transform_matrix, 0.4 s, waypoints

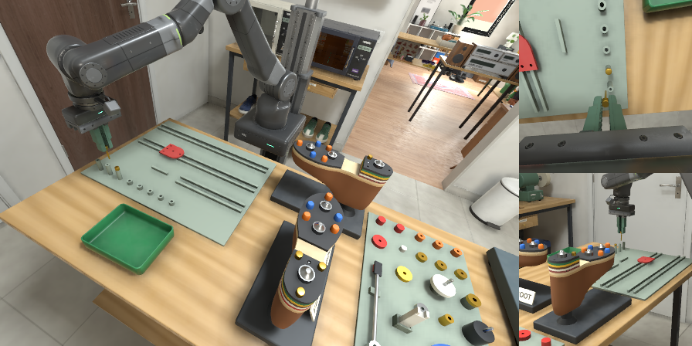R 660 -263 110, 0 0 -100, 100 0 0, 9. Base. Camera 982 286 541, -72 -22 -66, -42 89 15
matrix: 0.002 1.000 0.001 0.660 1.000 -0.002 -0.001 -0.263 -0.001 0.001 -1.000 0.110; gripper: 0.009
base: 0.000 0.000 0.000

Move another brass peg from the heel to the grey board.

matrix: -0.007 1.000 0.001 0.661 1.000 0.007 -0.005 -0.261 -0.005 0.001 -1.000 0.110; gripper: 0.000
